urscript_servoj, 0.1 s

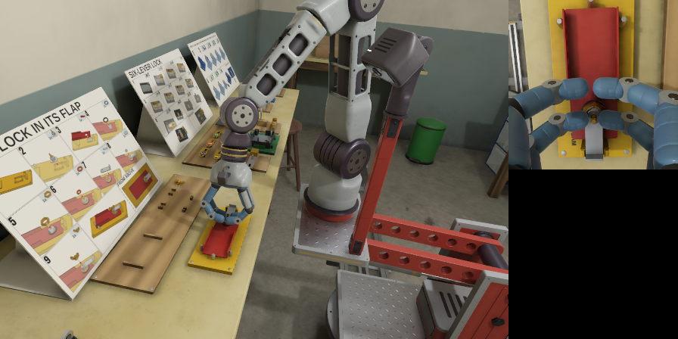R joints -43 6 132 24 33 24, 585 327 35, 0 30 -95, 100 0 0, 3, tips 18 -11 129, 18 8 128, -18 13 130, -18 -13 130. Torso joints 245. Base. Camera 439 942 539, 12 -86 -49, -98 -19 8
servoj([-0.7566, 0.0972, 2.2992, 0.4195, 0.5717, 0.4237])
rq_move(249)
set_thumb([0.018, -0.011, 0.129])
set_index([0.018, 0.008, 0.128])
set_middle([-0.018, 0.013, 0.130])
set_ring([-0.018, -0.013, 0.130])
set_torso([0.245])
set_base([0.000, 0.000, 0.0000])

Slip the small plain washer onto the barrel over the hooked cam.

servoj([-0.7562, 0.0972, 2.3000, 0.4214, 0.5708, 0.4214])
rq_move(244)
set_thumb([0.018, -0.013, 0.130])
set_index([0.018, 0.010, 0.129])
set_middle([-0.018, 0.010, 0.129])
set_ring([-0.018, -0.010, 0.129])
